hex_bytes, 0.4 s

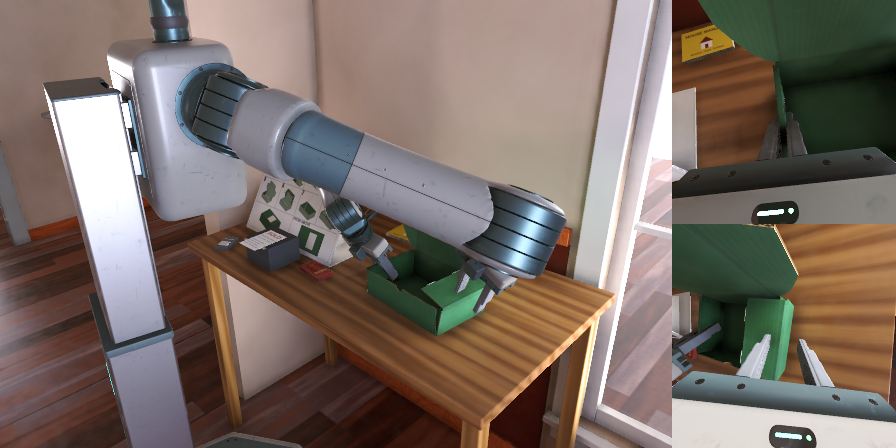R 273 642 1017, -8 88 47, 52 44 -73, 50. L 115 696 1233, 45 83 33, 59 0 -81, 9. Base. Camera 729, -2 41 91, 100 4 0

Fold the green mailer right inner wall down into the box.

7A56DB93E6739E37709BC800800800800800800F3B800800800
